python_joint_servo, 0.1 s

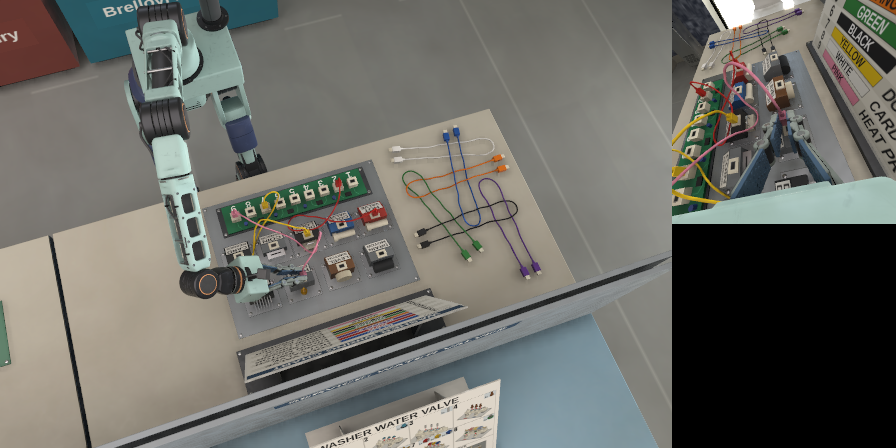R joints 9 67 2 57 51 74 60, 681 122 95, 1 78 -63, 100 -2 -1, 11. Torso joints 389. Base. Camera 1106 17 1550, -33 16 -93, 34 94 3
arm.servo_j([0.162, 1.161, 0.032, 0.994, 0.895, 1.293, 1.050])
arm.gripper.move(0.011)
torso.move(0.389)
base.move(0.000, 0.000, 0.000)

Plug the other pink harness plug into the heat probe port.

arm.servo_j([0.169, 1.162, 0.031, 0.989, 0.892, 1.302, 1.048])
arm.gripper.move(0.000)
